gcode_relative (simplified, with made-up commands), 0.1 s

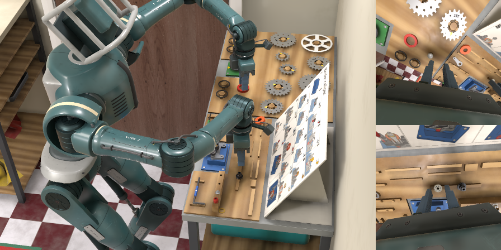R 488 -35 39, 0 0 -100, 16 -99 0, 32. L 466 242 112, -1 -1 -100, 33 -94 0, 24. Base. Camera 630 -1411 1428, -16 73 -67, 98 17 -5

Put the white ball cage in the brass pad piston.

T1 G91 G1 X0.0 Y-0.1 Z-2.5
